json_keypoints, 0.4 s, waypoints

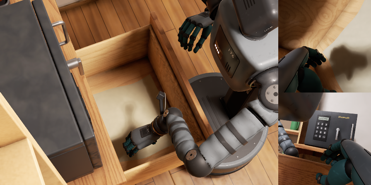R 126 -139 727, 63 60 -50, 64 -4 77, 31, tips 15 24 124, 21 70 125, 4 70 125, -12 70 122, -27 73 109. L 388 53 513, 3 17 -98, -98 20 0, 73, tips 15 -3 124, 21 -91 126, 4 -91 125, -12 -91 121, -28 -93 108. Camera 580 446 2126, -15 -33 -93, -93 38 1
{"right": {"points": [50.3, -210.8, 786.2, 109.4, -137.9, 707.2, 141.9, -139.9, 746.0], "thumb": [15.0, 24.1, 124.2], "index": [21.5, 69.6, 125.4], "middle": [3.5, 69.9, 125.3], "ring": [-12.2, 70.2, 121.6], "little": [-27.4, 72.5, 109.3]}, "left": {"points": [383.9, 32.9, 631.1, 342.3, 62.7, 513.1, 433.1, 43.9, 512.7], "thumb": [14.9, -3.2, 124.4], "index": [20.5, -91.1, 125.6], "middle": [4.2, -90.8, 125.3], "ring": [-12.3, -91.2, 121.5], "little": [-27.7, -93.2, 107.7]}}

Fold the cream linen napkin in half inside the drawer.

{"right": {"points": [146.1, -243.9, 831.3, 189.9, -159.4, 753.5, 224.5, -156.9, 794.0], "thumb": [15.0, 22.1, 124.2], "index": [21.5, 71.6, 125.4], "middle": [3.5, 71.9, 125.3], "ring": [-12.2, 72.2, 121.6], "little": [-27.4, 74.5, 109.3]}, "left": {"points": [384.0, 33.2, 631.1, 342.3, 62.9, 513.1, 433.2, 44.0, 512.7], "thumb": [15.0, -3.7, 124.4], "index": [20.6, -90.9, 125.6], "middle": [4.1, -90.1, 125.3], "ring": [-12.4, -91.4, 121.5], "little": [-27.7, -93.4, 108.2]}}
